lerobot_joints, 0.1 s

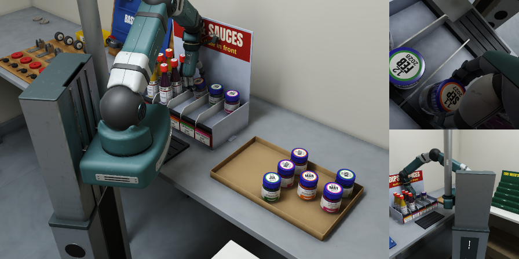R joints -82 54 71 68 -160, 169 569 147, 26 33 -91, -39 -82 -41, 47, tips 15 17 124, 24 79 125, 6 79 125. Torso joints 742. Base. Camera 390 -868 963, -14 80 -58, 99 15 -3
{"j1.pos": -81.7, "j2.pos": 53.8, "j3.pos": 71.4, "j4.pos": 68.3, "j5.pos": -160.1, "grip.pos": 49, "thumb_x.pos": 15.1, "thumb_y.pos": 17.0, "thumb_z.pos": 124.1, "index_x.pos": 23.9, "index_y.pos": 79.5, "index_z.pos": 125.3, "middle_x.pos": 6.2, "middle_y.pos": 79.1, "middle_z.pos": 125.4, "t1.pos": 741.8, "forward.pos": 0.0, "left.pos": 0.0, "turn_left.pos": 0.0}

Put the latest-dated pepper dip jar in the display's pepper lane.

{"j1.pos": -81.6, "j2.pos": 53.8, "j3.pos": 71.3, "j4.pos": 68.3, "j5.pos": -160.2, "grip.pos": 35, "thumb_x.pos": 14.1, "thumb_y.pos": 17.0, "thumb_z.pos": 124.1, "index_x.pos": 23.9, "index_y.pos": 78.5, "index_z.pos": 125.3, "middle_x.pos": 6.2, "middle_y.pos": 78.1, "middle_z.pos": 125.4, "t1.pos": 741.8, "forward.pos": 0.0, "left.pos": 0.0, "turn_left.pos": 0.0}
